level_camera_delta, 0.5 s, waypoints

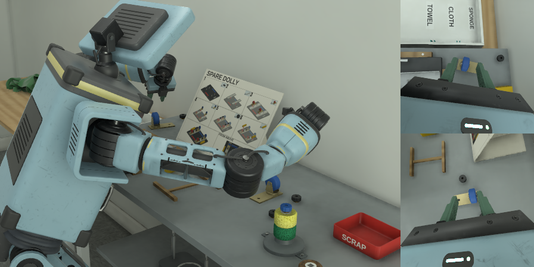R 232 685 1608, -40 80 45, 76 2 65, 45. L -177 681 2225, -25 79 57, 92 0 40, 45. Base. Camera 809, 0 35 94, 100 0 0

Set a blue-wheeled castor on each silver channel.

R494558520500501500500 L493562516500501500500 B500500500
